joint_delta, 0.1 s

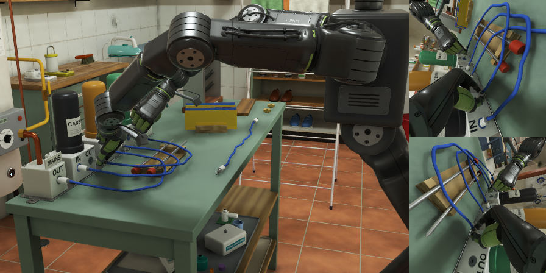R joints 99 13 -144 58 14 25 53, 667 -78 51, 52 1 -86, -2 100 0, 2, tips 16 35 124, 16 60 126, 7 45 62, -10 43 56, -22 42 51. L joints 99 21 -145 60 18 26 43, 668 146 49, 54 0 -84, 0 100 0, 2, tips 15 -35 124, 16 -60 124, 7 -45 63, -10 -43 56, -22 -42 50. Torso joints 436. Base. Camera 33 1179 474, 30 -91 -29, -95 -31 -1

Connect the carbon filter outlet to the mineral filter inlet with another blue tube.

R495496499483500511502498t502519493i503481493m500500501r500500501l501500500 L490502519484462506527498t501484494i503516494m500500501r500500500l500500501 B500500500
